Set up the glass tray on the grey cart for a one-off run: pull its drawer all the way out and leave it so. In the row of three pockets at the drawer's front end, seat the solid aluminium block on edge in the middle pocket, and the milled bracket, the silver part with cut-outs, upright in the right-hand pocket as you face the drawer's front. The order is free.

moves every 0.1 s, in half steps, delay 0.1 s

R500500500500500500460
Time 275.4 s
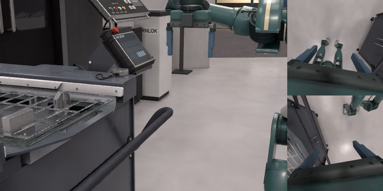C515 R535542521501600500593499463110e533506595 L622540464500600500407500538110e691500439

R494502501500508500460
R483506502500520500460
R468512502500538500460
R455516502500554500461
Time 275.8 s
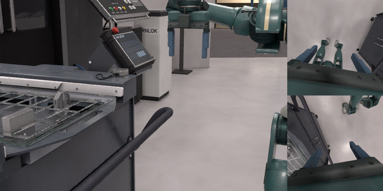C515 R532544522501600500586499449082e534505596 L622540464500600500407500538110e691500439

R446518503500564500500
R441518504499570502500
R441520504499572502500
R441520504499570502500
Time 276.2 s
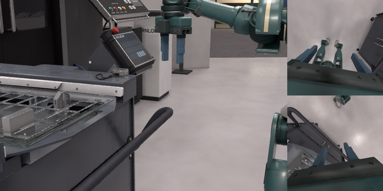C515 R519548522501600499550499413052e535502596 L622540464500600500407500538110e691500439

R439520503500570500500
R441520504500572500500
R441520504499572502500
R441520504499570502500
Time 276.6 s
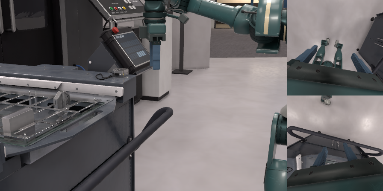C515 R506553523501600499498499400052e534502594 L622540464500600500407500538110e691500439

R441520504500570500500
R439520503502572501500
R440520501500572503500
R442520502499570502500
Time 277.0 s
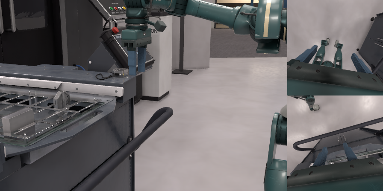C515 R493557524500600500446500416052e531505590 L622540464500600500407500538110e691500439

R441518504499570502500
R441520504500572500500
R441522504500572500500
R441522504499572502500
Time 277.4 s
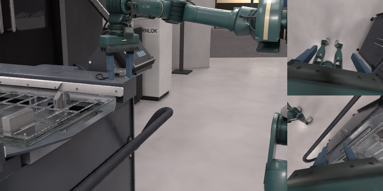C515 R480562525501600500411500455052e527514584 L622540464500600500407500538110e691500439

R443524504500570503500
R448532502502570501500e485574458
R458542502500570500500
R469546501500568500500
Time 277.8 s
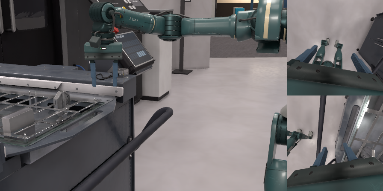C515 R469569526501600500400501507052e524527576 L622540464500600500407500538110e691500439

R482544501502556501500
R491532498500540503500
R497520500500522503500
hold
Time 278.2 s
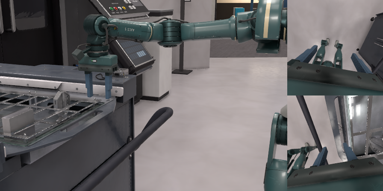C515 R467576526500600500408500538052e524530575 L622540464500600500407500538110e691500439

R500500500500502500500
hold
hold
R500502500
R499512502500498500500
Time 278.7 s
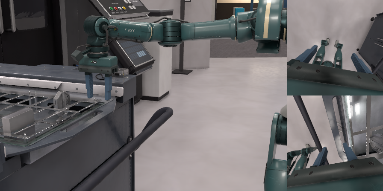C515 R467576526500600500408500539052e523530575 L622540464500600500407500538110e691500439

R496526505
R494544511500498500500
R492560514
R493566512500498500500
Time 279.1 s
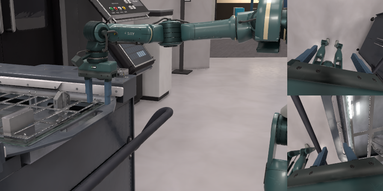C515 R466584528500600500408500538052e524531576 L622540464500600500407500538110e691500439

R495566506
R498552503
R499534502
R500516500
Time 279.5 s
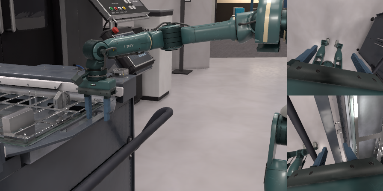C515 R465596529500600500407500537052e524534575 L622540464500600500407500538110e691500439

hold
hold
R500500500499500502460
R500500500500500500460
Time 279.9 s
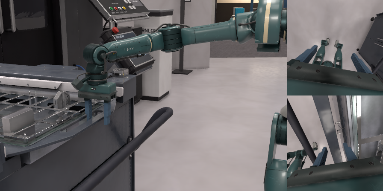C515 R465598529500600500407500537051e524534575 L622540464500600500407500538110e691500439

R500498500500500500460
R500500500500500500462
hold
hold
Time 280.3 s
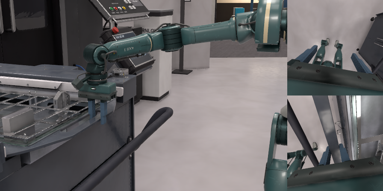C515 R465598529500600500407500537027e524534575 L622540464500600500407500538110e691500439

R503500500
R512500494
R527500488
R551500477
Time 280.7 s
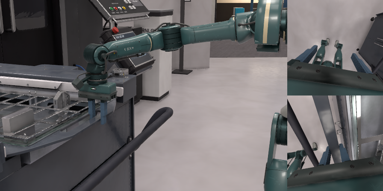C515 R465598529499600500407499538027e524532577 L622540464501600500407501538110e691500439

R580498467
R607498455
R615500451
R615500451
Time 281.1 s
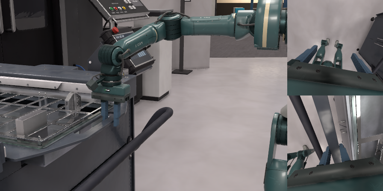C515 R481598523498600501408498538027e525521581 L622540464501600500407500538110e691500439

R611500453498498496500
R611500453
R613502452
R615502451
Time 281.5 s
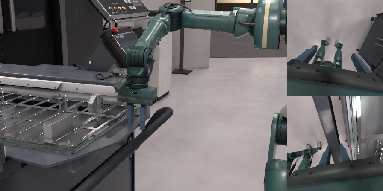C515 R501597515498600501407498538028e525516581 L622540464501600500407501538110e691500439

R615502451
R615502451
R613504452
R611504453
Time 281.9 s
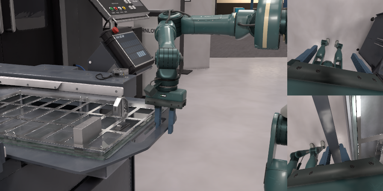C515 R522597507498600501407498538028e525527580 L622540464501600500407500538110e691500439

R610504455
R600504457
R590504461
R569506471
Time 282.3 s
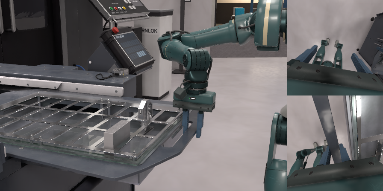C515 R540597499498600501407498538027e526544572 L622540464500600500407500538110e691500439

R551506477
R536506483
R530506485
R528506487
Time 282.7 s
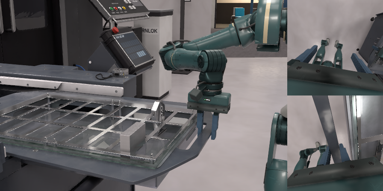C515 R547597496499600501407499538027e527550568 L622540464501600500407500538110e691500439

R528506487
R523506487
hold
hold
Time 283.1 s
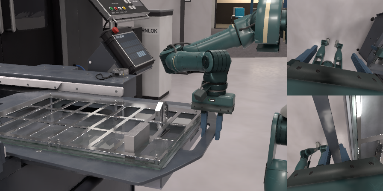C515 R549597496499600501407498538027e527551566 L622540464501600500407500538110e691500439

hold
R501500498500500500500
hold
hold
hold
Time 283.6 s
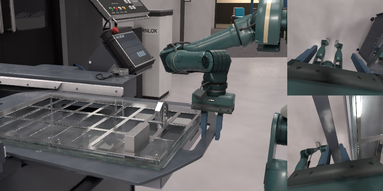C515 R549597496499600501407498538027e527551567 L622540464500600500407500538110e691500439

R500500500
hold
hold
hold
R500500500500500500524
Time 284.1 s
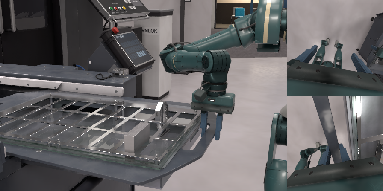C515 R549597496499600501407499538027e527551567 L622540464500600500407500538110e691500439

hold
hold
hold
hold
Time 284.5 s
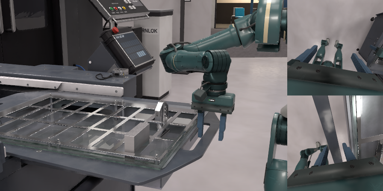C515 R549597496499600501407499538051e527551567 L622540464500600500407500538110e691500439

hold
R500498500
R501486498500500497500
R501468498
R498440499498500499500
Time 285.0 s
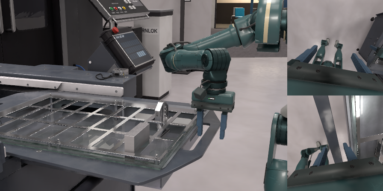C515 R549593495500600500407500537051e527550566 L622540464500600500407500538110e691500439

R494416501e483456492
R486404502e480438489
R474412494e483442489
R449444475497500500500
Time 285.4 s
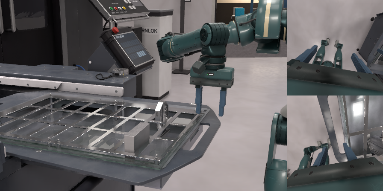C515 R546574495500600500407500537051e523539564 L622540464500600500407500538110e691500439

R424476455493500502500
R411496445490500503500
R411502442489500504500
R411504442488500506500
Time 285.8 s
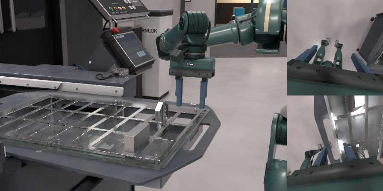C515 R528571484498600494407501537051e523540559 L622540464500600500407500538110e691500439

R411506442488500506500
R409506441488500506500
R411506442488500506500
R414506444488500506500
